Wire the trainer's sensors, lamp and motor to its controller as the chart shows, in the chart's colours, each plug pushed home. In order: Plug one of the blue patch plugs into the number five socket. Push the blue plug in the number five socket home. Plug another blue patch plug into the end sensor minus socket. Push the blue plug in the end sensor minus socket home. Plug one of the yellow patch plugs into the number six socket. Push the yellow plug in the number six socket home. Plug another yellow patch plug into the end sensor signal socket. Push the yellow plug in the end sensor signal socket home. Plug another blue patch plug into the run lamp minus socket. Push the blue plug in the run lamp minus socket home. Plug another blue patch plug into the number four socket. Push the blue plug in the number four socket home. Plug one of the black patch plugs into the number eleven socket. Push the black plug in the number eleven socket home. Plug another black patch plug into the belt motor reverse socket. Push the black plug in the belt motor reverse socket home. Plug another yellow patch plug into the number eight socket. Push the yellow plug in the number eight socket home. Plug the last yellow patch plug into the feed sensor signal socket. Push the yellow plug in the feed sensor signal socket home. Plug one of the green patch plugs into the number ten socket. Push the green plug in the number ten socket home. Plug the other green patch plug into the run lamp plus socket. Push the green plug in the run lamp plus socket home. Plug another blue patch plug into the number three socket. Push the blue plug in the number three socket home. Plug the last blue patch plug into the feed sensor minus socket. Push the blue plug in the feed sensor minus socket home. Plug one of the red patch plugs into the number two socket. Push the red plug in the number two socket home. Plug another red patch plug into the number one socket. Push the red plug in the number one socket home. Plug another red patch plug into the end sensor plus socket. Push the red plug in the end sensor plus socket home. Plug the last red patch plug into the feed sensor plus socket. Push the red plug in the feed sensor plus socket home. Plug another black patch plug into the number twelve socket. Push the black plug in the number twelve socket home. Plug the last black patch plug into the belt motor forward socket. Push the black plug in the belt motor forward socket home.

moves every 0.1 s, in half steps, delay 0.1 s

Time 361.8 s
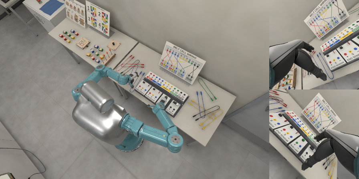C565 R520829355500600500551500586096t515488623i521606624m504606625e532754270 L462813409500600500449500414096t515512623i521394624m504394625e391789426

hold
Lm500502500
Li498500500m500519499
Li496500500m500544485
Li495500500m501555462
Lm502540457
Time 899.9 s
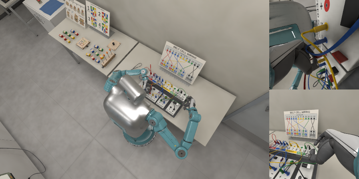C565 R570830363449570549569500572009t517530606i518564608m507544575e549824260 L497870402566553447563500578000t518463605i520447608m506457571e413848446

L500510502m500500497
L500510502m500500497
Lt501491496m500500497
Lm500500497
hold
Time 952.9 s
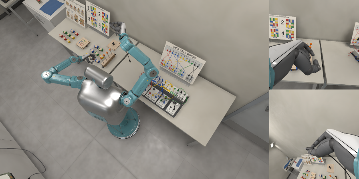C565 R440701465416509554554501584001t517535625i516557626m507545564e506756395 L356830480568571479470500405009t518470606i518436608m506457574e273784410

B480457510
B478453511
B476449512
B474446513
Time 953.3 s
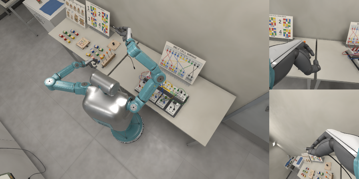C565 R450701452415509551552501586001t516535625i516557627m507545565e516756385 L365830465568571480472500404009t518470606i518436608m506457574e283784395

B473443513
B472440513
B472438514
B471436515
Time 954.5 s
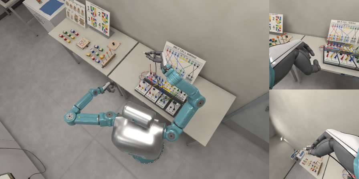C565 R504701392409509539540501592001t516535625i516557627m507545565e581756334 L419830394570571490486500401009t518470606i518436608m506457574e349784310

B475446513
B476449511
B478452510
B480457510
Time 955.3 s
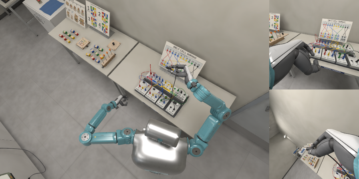C565 R533701367406509533534501594001t516534625i516557627m507545565e612756314 L447830363571571495492500400009t518470606i518436608m506457574e381784276

B491482504
B494488503
B497493501
hold
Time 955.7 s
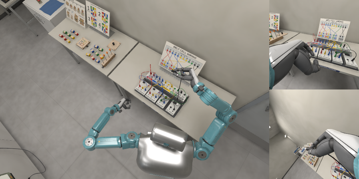C565 R538701362406509532532501595001t516535625i516557627m507545565e616756312 L453830358571571495493500400009t518470606i518436608m506457574e387784271

hold
hold
hold
hold
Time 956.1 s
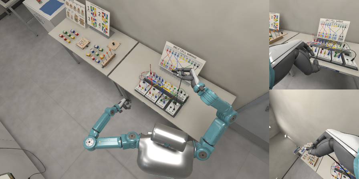C565 R538701363406509532533501595001t516534625i516557627m507545565e616756312 L453830358571571495493500400009t518470606i518436608m506457574e386784272

hold
hold
R502500496
R521500474500494500500
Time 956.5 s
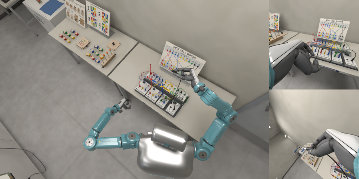C565 R538701363406509532533501595001t516534625i516557627m507545565e616756312 L453830358571571495493500400009t518470606i518436608m506457574e387784272

R542500453500488500500
R553500442500484500500t501510497i501489496
R553500440500482500500t502512497i502488496m500500499
R550500439500482500500t502513496i502487495
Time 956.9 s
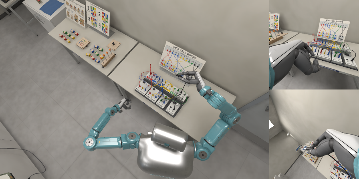C565 R547701353403509524524501597001t516534625i516557626m507545565e625760308 L453830358571571495493500400009t518470606i518436608m506457574e387784272

R549502441500484500500t502515495i503485495
R551514442500484498500t501516494i502484494m500500499
R552530440500484498500t501517494i502482493
R551550442498484500500
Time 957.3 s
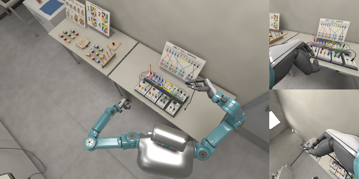C565 R557703340401509513513500599001t517535625i516557626m507545563e634767303 L453830358571571495493500400009t518470606i518436608m506457574e387784272

R551568442498482500500i503483493e559570459
R551588442500482500500
R549602445500484498500
R530614465500490498500
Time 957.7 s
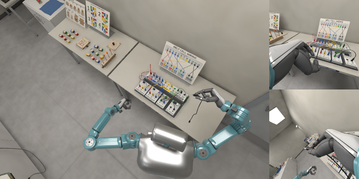C565 R568719327400508501502500600001t517535625i516557626m507545563e647785292 L453830358571571495493500400009t518470606i518436608m506457574e387784272

R512618487
R500614500
R498604502
R500596504
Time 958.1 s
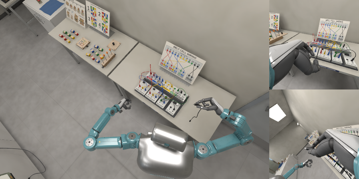C565 R571742324400508499499500600001t517535625i516557626m507545563e653802276 L453830358571571495493500400009t518470606i518436608m506457574e387784272

R501596510e497568461
R501596528
R501596546
R500596564
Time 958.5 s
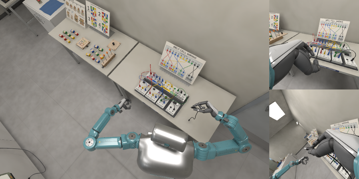C565 R571762328400508499498500600001t517535625i516557626m507545563e651818271 L453830358571571495493500400009t518470606i518436608m506457574e387784272

R499592572498500498500
R501574561495502489500
R504556547491506477500
R508554547486508466500
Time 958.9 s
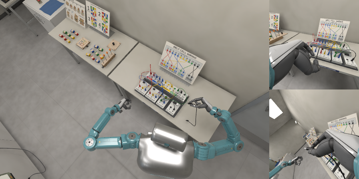C565 R571780341401513499499502600001t517535625i516557626m507545563e649824274 L453830358571571495493500400009t518470606i518436608m506457574e387784272

R511564560485510460500
R512570570481512453500
R511570574480514449500
R510568570480514447500
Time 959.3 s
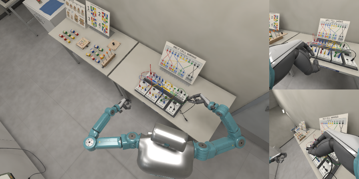C565 R573794354409542502508513599001t517535625i516557626m507545563e648817284 L453830358571571495493500400009t518470606i518436608m506457574e387784272

R506564565482512448500
R505560561482512448500
R503558559482514448500
R502558555482514448500
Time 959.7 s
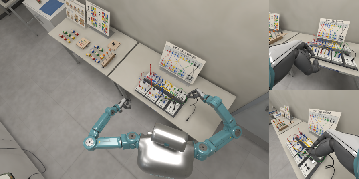C565 R575808366428570501521520596001t517535625i516557626m507545563e643813297 L453830358571571495493500400009t518470606i518436608m506457574e387784272

R502556551482514448500
R503556547482514448500
R501558544482514448500
R499560542482514448500
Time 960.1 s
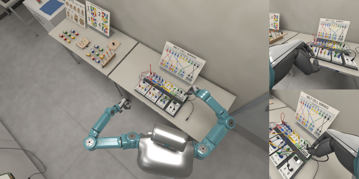C565 R577821377459591496538521590001t517535625i516557626m507545563e633808311 L453830358571571495493500400009t518470606i518436608m506457574e387784272

R497564540482514448500e435476557
R497570540484514448500e431472552
R499576540484514448500e424484549
R501586538484514448500
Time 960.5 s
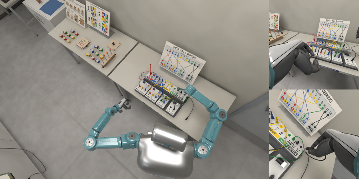C565 R579835385495599486553515583001t517535625i516557626m507545563e620803323 L453830358571571495493500400009t518470606i518436608m506457574e387784272

R500596536484514450500
R498596530485512456500
R497586524488510464500t500516494
R496566516493506473500
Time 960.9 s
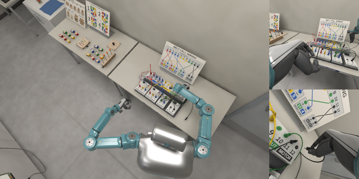C565 R581855393531591472566501575001t517535625i516557626m507545563e595807333 L453830358571571495493500400009t518470606i518436608m506457574e387784272

R497548510496504483500
R498528504497500492500
Rt499512497i502487496
Rt499509498i501491497
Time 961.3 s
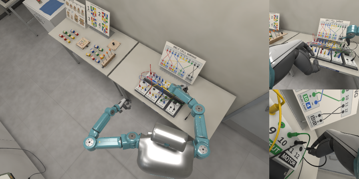C565 R581863394540586468567497574001t517535625i516556626m507545563e588811333 L453830358571571495493500400009t518470606i518436608m506457574e387784272

Ri502490497
Rm500500501
Rt501510497
hold
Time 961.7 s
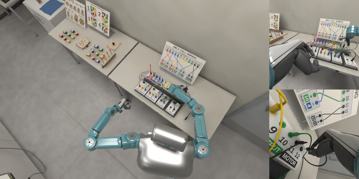C565 R581863394540586468567496574002t515534625i516557626m507545563e588811333 L453830358571571495493500400009t518470606i518436608m506457574e387784272

hold
hold
R500502500
hold
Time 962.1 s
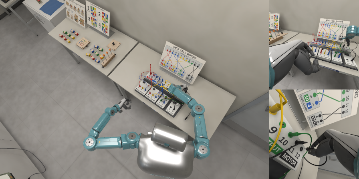C565 R581863394540586468567496574001t516535625i516557626m507545564e588811333 L453830358571571495493500400009t518470606i518436608m506457574e387784272

hold
R498500500
hold
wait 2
R498506500497504494500
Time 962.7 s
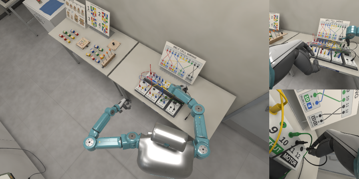C565 R580863394540586468567496574001t516535625i516557626m507545564e588811333 L453830358571571495493500400009t518470606i518436608m506457574e387784272

R498514500495508487500
R496516500
R498512500498502496500
R502510500
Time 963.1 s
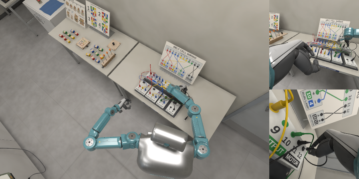C565 R580866394544583465569494572001t516535625i516557626m507545564e582812333 L453830358571571495493500400009t518470606i518436608m506457574e387784272

R500510500
hold
hold
hold
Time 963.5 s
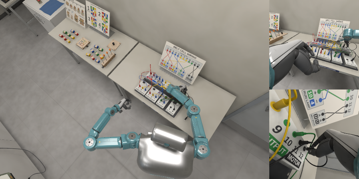C565 R580867394544582464570494572001t516535625i516557626m507545564e580813333 L453830358571571495493500400009t518470606i518436608m506457574e387784272

R500504500
R500506500
R500508500
R500508500t500511497i501489497
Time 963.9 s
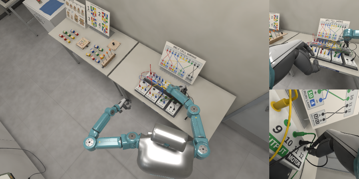C565 R580868394544582465570494572001t515535625i516557626m507545564e580813333 L453830358571571495493500400009t518470606i518436608m506457574e387784272

R500510500t501512496i502487496
R500510498t501514496i502485495m500500499
Rt502515495i503484494
Rt502517494i503482493
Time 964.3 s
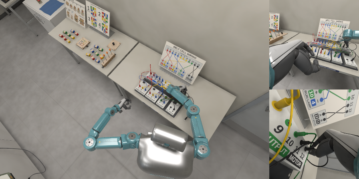C565 R580869394544582465569494572001t515535625i516557627m507545563e580814333 L453830358571571495493500400009t518470606i518436608m506457574e387784272

Ri503482493
hold
hold
hold
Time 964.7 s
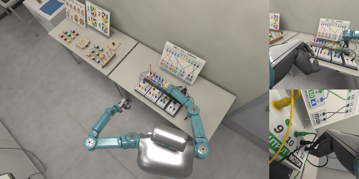C565 R580869394544582465569494572001t515535625i516557626m507545563e580814333 L453830358571571495493500400009t518470606i518436608m506457574e387784272

Rt502516495i503483494
Rt501509497i501491496m500500502
Rt501499499i500502499m500500505
Rt500495500i499507499m500499506
Rt500495500i499507499
Rt500495500i499506500m500500503
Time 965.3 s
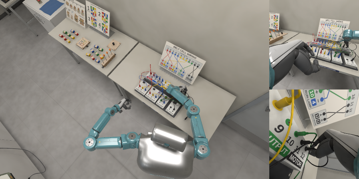C565 R580869394544582464569494572005t515532624i515561625m507544569e580814333 L453830358571571495493500400009t518470606i518436608m506457574e387784272

Rt501498500i500503500
Ri500501500m500500502
R500498502i500499500m499500502
R500492502
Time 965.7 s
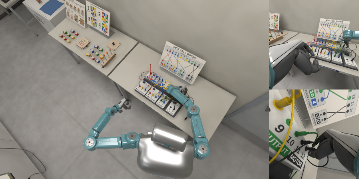C565 R580869394544582464569494572010t515529624i515565625m507544571e580814333 L453830358571571495493500400009t518470606i518436608m506457574e387784272

R498484502m500500502
R496472503
R493456505
R491432505498498498500m500499501
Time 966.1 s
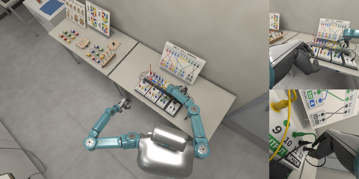C565 R580865395544583464569494572010t515529625i515564625m506544573e580811334 L453830358571571495493500400009t518470606i518436608m506457574e387784272

R494424503497496496500e499454508
R496438500493494493500
R498462498493494493500
R500484498
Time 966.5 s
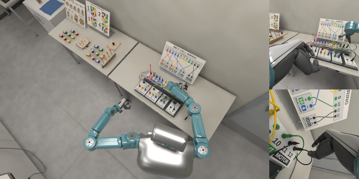C565 R579852395547580464567494574009t516529625i515564625m506543574e580805334 L453830358571571495493500400009t518470606i518436608m506457574e387784272

hold
hold
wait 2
Rt499496501i499506501
Rt499484502i499520502
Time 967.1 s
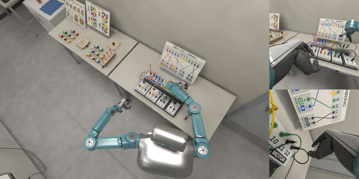C565 R579850395549579463566494575009t515529625i515564625m506543574e580804335 L453830358571571495493500400009t518470606i518436608m506457574e387784272

Rt499469501i499530501
Rt500466498i500531498
Rt501474496i501523496
hold
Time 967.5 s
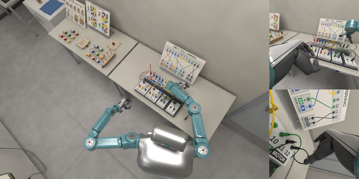C565 R579850395549579463566494575059t515497625i514598626m506543574e580804335 L453830358571571495493500400009t518470606i518436608m506457574e387784272

hold
hold
R500500502497496496500t500507501i500497501
R498500502493492491500t500513502i500492502
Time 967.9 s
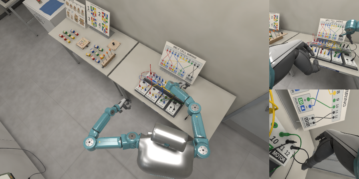C565 R579850395549579463566494575071t515488623i515606624m506543574e580804335 L453830358571571495493500400009t518470606i518436608m506457574e387784272

R498500502491492491500t500514500i500489502
R498500500491492491500t500512495i500488500
R498502500491492491500t500511489i500489494
R498502500491492491500t500512484i500490489
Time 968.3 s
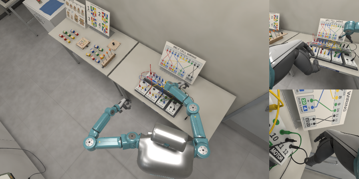C565 R578850395558572461560494580043t516508620i515589624m506543574e576804334 L453830358571571495493500400009t518470606i518436608m506457574e387784272

R500502500491492491500t501510487i501489483
R500502500493492491500t501511492i501490488
R498502500493492491500t501510497i501490493
R498502500491492491500t501512499i501490499
